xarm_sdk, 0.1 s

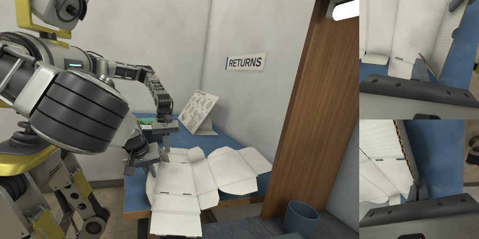R 372 -44 822, 34 34 -88, -94 4 -35, 3. L 426 100 853, 17 -22 -96, -98 2 -18, 0. Base. Camera 390 -602 1174, 10 96 -25, 99 -8 10
right.set_servo_cartesian([372.5, -44.0, 822.0, -158.1, 19.3, -85.0])
right.set_gripper_position(20)
left.set_servo_cartesian([425.8, 100.5, 852.6, -169.6, -12.2, -93.6])
left.set_gripper_position(0)
base.move(0.0, 0.0, 0.0)

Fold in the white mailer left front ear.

right.set_servo_cartesian([372.0, -43.6, 819.5, -159.0, 18.8, -84.7])
right.set_gripper_position(4)
left.set_servo_cartesian([456.5, 136.0, 863.5, -169.8, -15.4, -94.1])
base.move(0.1, 0.0, 0.0)
